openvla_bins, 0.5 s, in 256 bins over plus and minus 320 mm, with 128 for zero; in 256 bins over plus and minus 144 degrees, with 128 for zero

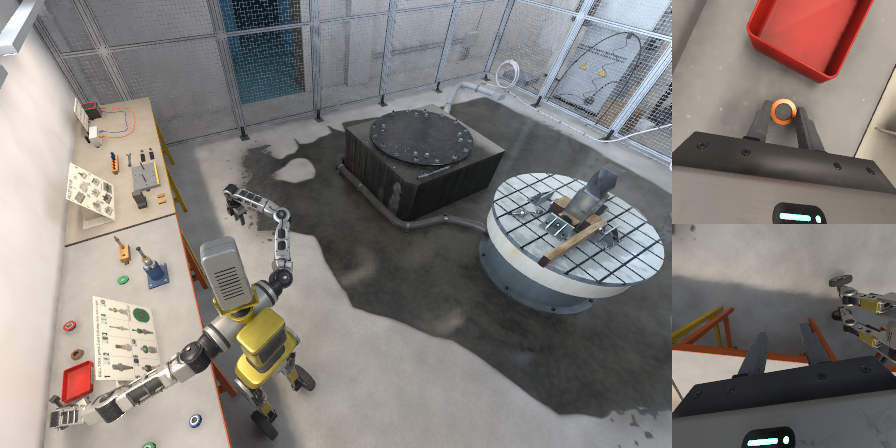R -522 -18 1682, -2 69 73, 74 49 -45, 44. L -1106 806 1357, -31 36 88, 75 -48 46, 33. Base. Camera 1570, 1 -68 -73

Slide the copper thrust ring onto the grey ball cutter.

128 128 128 128 128 128 102 128 107 106 128 128 128 1 128 128 128
